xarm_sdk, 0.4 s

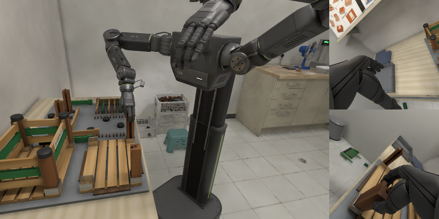R 374 -118 161, 2 1 -100, 49 87 1, 41, tips 12 12 105, 20 66 105, 6 66 106, -8 34 51, -18 33 46. L 491 288 499, 0 0 -100, -100 0 0, 81, tips 13 10 103, 18 -89 104, 3 -90 105, -11 -90 102, -24 -88 86. Base. Camera 813 531 570, -64 -64 -42, -72 69 7
right.set_servo_cartesian([374.4, -117.7, 161.2, 179.2, 0.7, 150.7])
right.set_gripper_position(435)
right.move_thumb(12.3, 12.2, 104.5)
right.move_index(20.0, 66.0, 105.3)
right.move_middle(5.6, 66.1, 105.7)
right.move_ring(-8.2, 33.5, 51.4)
right.move_little(-18.3, 32.8, 46.3)
left.set_servo_cartesian([490.6, 288.1, 499.4, 179.9, 0.0, -90.0])
left.set_gripper_position(850)
left.move_thumb(12.6, 10.3, 103.3)
left.move_index(17.7, -89.0, 104.3)
left.move_middle(3.4, -89.5, 105.2)
left.move_ring(-10.6, -90.1, 102.1)
left.move_little(-23.7, -87.9, 85.7)
base.move(0.0, 0.0, 0.0)

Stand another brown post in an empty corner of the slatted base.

right.set_servo_cartesian([376.6, -122.3, 222.8, 178.7, 0.8, 149.6])
right.set_gripper_position(526)
right.move_thumb(12.3, 8.2, 104.5)
right.move_index(20.0, 70.8, 105.3)
right.move_middle(5.6, 70.9, 105.7)
right.move_ring(-8.2, 34.1, 54.5)
right.move_little(-18.2, 32.6, 48.9)
left.set_servo_cartesian([490.8, 288.0, 499.3, 179.9, 0.0, -90.0])
base.move(0.1, -0.1, 0.0)
